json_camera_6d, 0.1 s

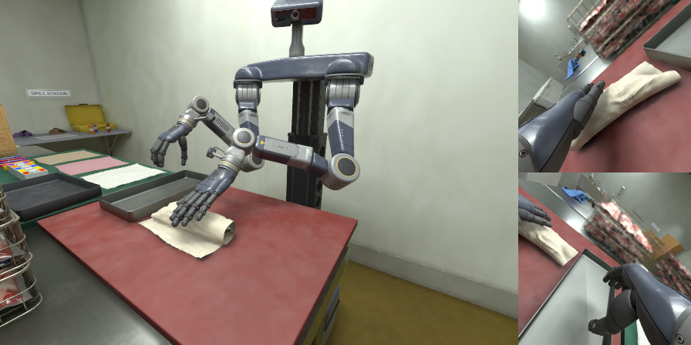R -303 -35 811, -10 98 17, -56 8 -82, 76, tips 15 1 124, 21 92 125, 4 92 125, -13 92 121, -27 94 107. L -139 124 621, -6 99 14, 58 -8 81, 29, tips 56 -104 74, 27 -143 97, 4 -153 102, -18 -144 98, -40 -123 85. Base. Camera 1206, 0 -95 -31
{"right": {"position": [-0.303, -0.035, 0.811], "rotation": [0.822, 0.175, -0.541, -0.560, 0.082, -0.824], "gripper": 0.076, "thumb": [0.015, 0.001, 0.124], "index": [0.021, 0.092, 0.125], "middle": [0.004, 0.092, 0.125], "ring": [-0.013, 0.092, 0.121], "little": [-0.027, 0.094, 0.107]}, "left": {"position": [-0.139, 0.124, 0.621], "rotation": [-0.810, -0.135, 0.570, 0.582, -0.079, 0.809], "gripper": 0.029, "thumb": [0.056, -0.104, 0.074], "index": [0.027, -0.143, 0.097], "middle": [0.004, -0.153, 0.102], "ring": [-0.018, -0.144, 0.098], "little": [-0.040, -0.123, 0.085]}, "base": [0.000, 0.000, 0.000]}

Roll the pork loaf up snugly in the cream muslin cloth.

{"right": {"position": [-0.303, -0.034, 0.811], "rotation": [0.822, 0.175, -0.542, -0.560, 0.082, -0.824], "gripper": 0.075, "thumb": [0.015, 0.002, 0.124], "index": [0.021, 0.092, 0.125], "middle": [0.004, 0.092, 0.125], "ring": [-0.013, 0.093, 0.121], "little": [-0.027, 0.094, 0.107]}, "left": {"position": [-0.139, 0.135, 0.624], "rotation": [-0.811, -0.133, 0.570, 0.583, -0.085, 0.808], "gripper": 0.029, "thumb": [0.055, -0.104, 0.075], "index": [0.027, -0.143, 0.097], "middle": [0.004, -0.153, 0.102], "ring": [-0.018, -0.145, 0.098], "little": [-0.039, -0.123, 0.085]}, "base": [0.000, 0.000, 0.000]}
